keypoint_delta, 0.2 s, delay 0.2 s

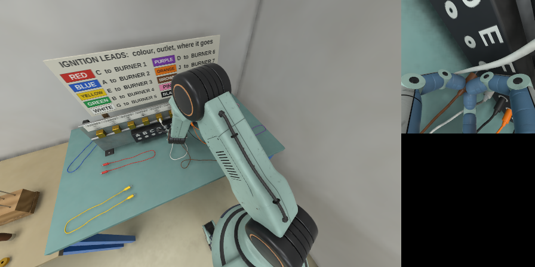R -166 664 534, -23 71 66, 67 -37 64, 6, tips 0 -13 133, 6 3 127, -10 9 134. Base. Camera 1547, 0 78 62, 100 0 0

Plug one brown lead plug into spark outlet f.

R499500499504498504496502496t500507496i500500502m507494494 B500500500
